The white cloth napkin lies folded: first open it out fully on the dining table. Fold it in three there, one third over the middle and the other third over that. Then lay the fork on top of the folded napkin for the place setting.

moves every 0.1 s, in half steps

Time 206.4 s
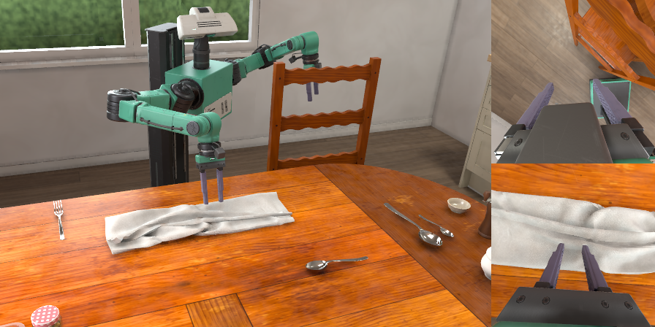C526 R481688564509596474406500465035e407627603 L576659738517598497459505409080e524632792

hold
hold
hold
R495520491506500501500
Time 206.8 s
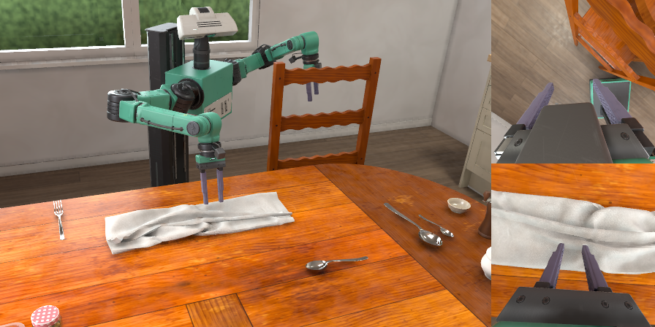C526 R481688564509596475406500465035e407627603 L576659738517598497459505409080e524632792

R493542483513500504500
R495546482515500505500
R502536483513500504500
R508516475507500503500
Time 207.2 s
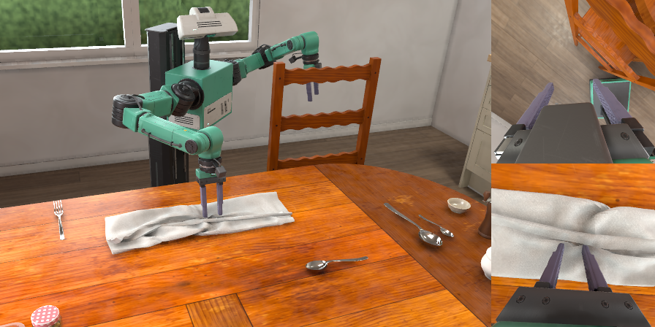C526 R481697559506599485406500465035e412630600 L576659737517598497459505409080e524632792

R512498466504500502500
R517488457504500502500
R518484449505500503500
R521486443507500503500
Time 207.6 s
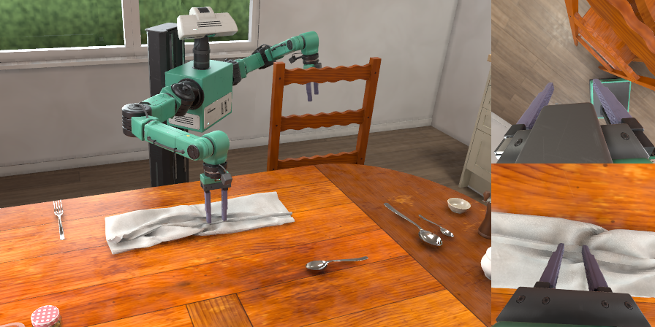C526 R485695549504599490406500465035e420635595 L576659737517598497459505409080e524632792

R522490442507500503500
R521496443505500503500
R520498445504500502500
R509480453500500500500
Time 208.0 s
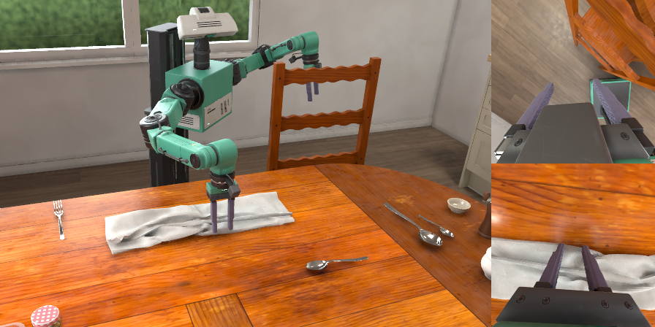C526 R489694537502600496406500465035e436641591 L576659737517598497459505409080e524632792

R497462465494500499500
R480456486490500497500
R472462502490500497500
R479476507
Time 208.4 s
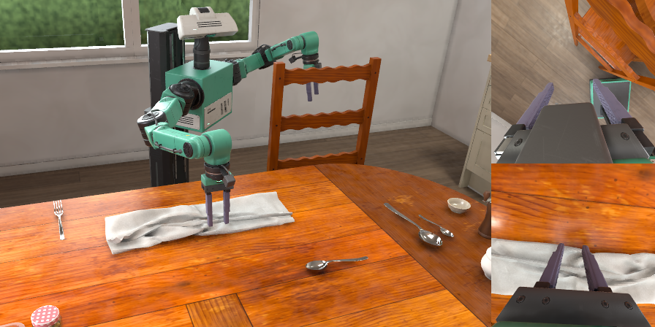C526 R485686534504599490406500465035e434639591 L576659738517598497459505409080e524632792

hold
hold
hold
R475494497500508500494
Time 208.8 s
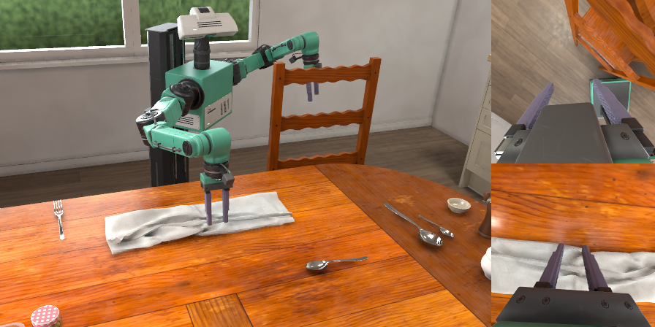C526 R485686535503599490406500466035e433639591 L576659737517598497459505409080e524632792

R446488492500518500500
R416484486500528500500
R395484482500536500500
R378486481498544499500
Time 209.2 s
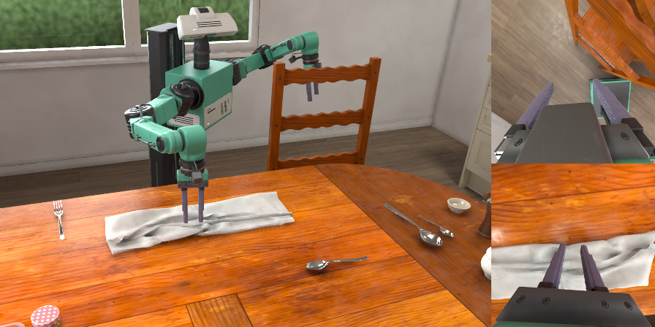C526 R466683531501599489401500489029e424636593 L576659737517598497459505409080e524632792

R370490479497548501500
R369492481495550502500e447484527
R372498484492552503500
R382502487491550505500
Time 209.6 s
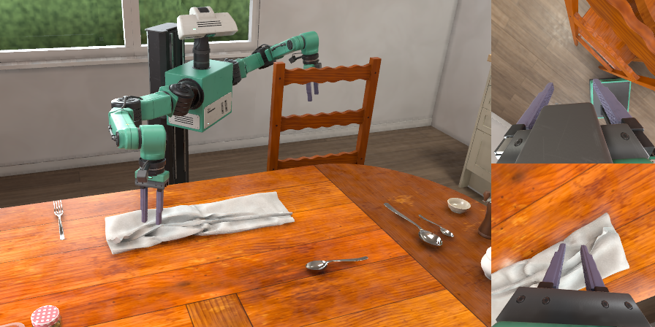C526 R438683526495599485404499527029e412631600 L576659737517598497459505409080e524632792

R396502489488546505500
R421500493489536504500
R444500495492526503500
R470500499
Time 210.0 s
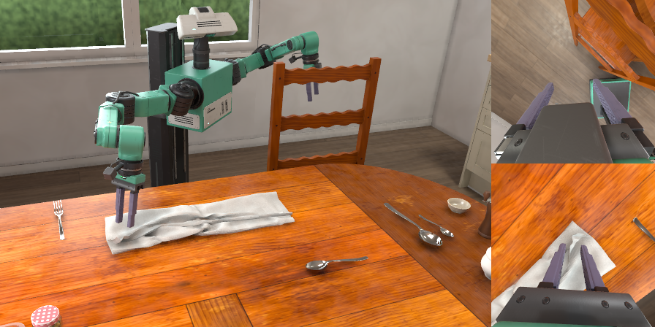C526 R422683525489598481413500549029e406629604 L576659737517598497459505409080e524632792

R490500502499504502500
hold
hold
R496498498502512496504
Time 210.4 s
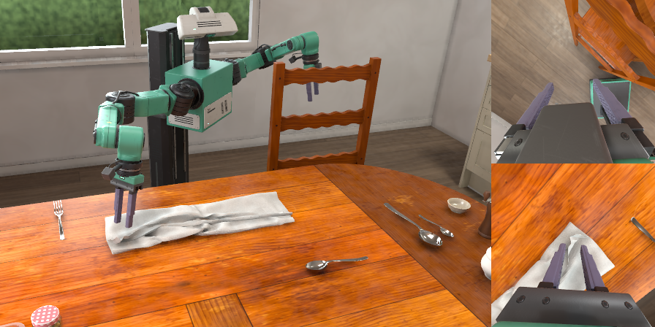C526 R422683525488598481414500551029e406629604 L576659737517598497459505409080e524632792

R493498497503526495500
R487500494506542492500
R486502493507554490500
R485504490506558492500
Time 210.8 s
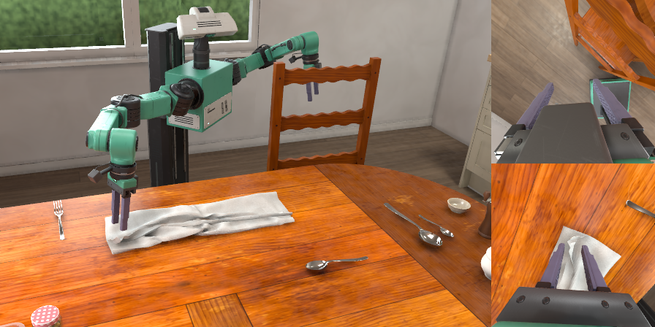C526 R419684523490599490436502577033e411630600 L576659737517598497459505409080e524632792

R485508490507554495500
R489524495506542496500
R492538498503528499500
R494540499500514500500
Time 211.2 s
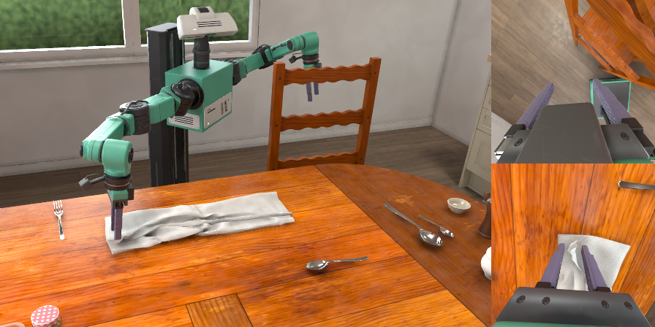C526 R417690521490599496460500592033e419633596 L576659737517598497459505409080e524632792

R497536501
R499520502
R499504502500500500500
hold
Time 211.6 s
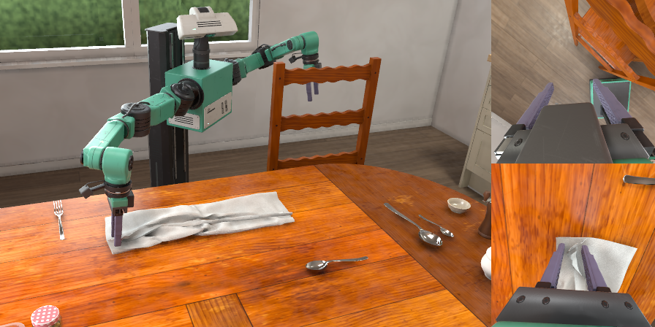C526 R417694521490599497461499592033e419635595 L576659737517598497459505409080e524632792

hold
hold
R499498502500500500466
hold
hold
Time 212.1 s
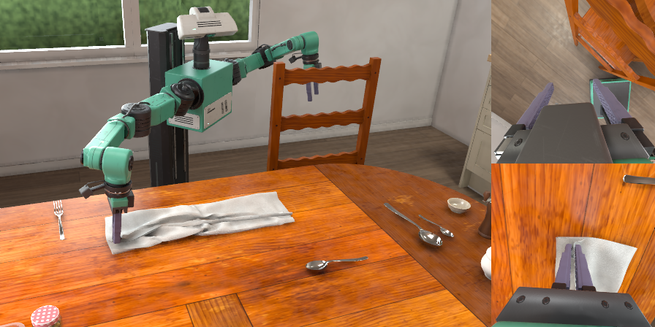C526 R417694521490599497461499592001e419635595 L576659737517598497459505409080e524632792

hold
hold
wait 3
R497480492495500511500
R495462482492500521500
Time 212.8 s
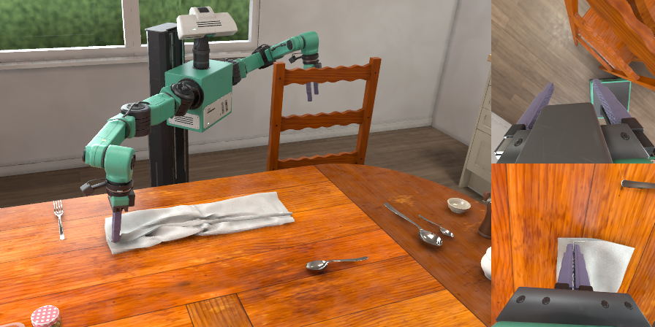C526 R417692520485599494460499592001e420634595 L576659737517598497459505409080e524632792

R494460475490500526500
R491468473490500526500
R488476474490500524500
R488484479492500521500
